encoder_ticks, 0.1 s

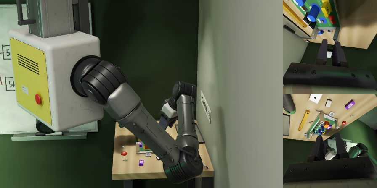R joints 31 21 -39 112 64 -100 -40, 427 -53 163, -11 48 -87, -98 -17 3, 27. L joints 10 24 -30 121 4 -91 63, 459 192 92, 54 7 -84, -40 90 -18, 15. Torso joints 456. Base. Camera -624 -1296 884, 56 75 -34, 80 -61 -2
2403,2288,1610,3325,2771,910,1590,27,2161,2324,1703,3426,2096,1008,2764,15,456,0,0,2048

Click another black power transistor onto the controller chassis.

2502,2261,1500,3283,2823,896,1707,20,2137,2339,1585,3501,1925,1051,2734,10,456,0,0,2048
